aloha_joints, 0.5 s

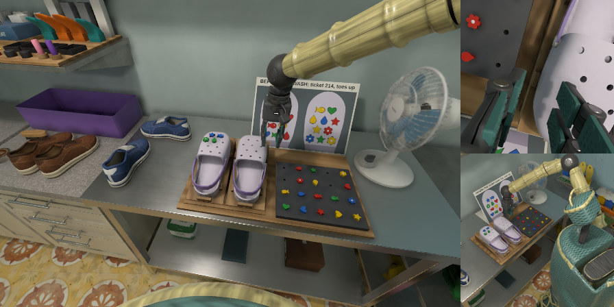R joints 135 3 45 97 -39 -56 44, 697 119 177, 0 1 -100, -25 97 1, 35. Torso joints 659. Base. Camera 128 31 614, 68 29 -67, 39 -92 0
[2.351, 0.048, 0.781, 1.690, -0.686, -0.969, 0.769, 0.31, 0.659, 0.000, 0.000, 0.000]

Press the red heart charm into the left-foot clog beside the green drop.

[2.367, 0.234, 0.670, 1.800, -0.779, -0.938, 0.656, 0.31, 0.659, 0.000, 0.000, 0.000]
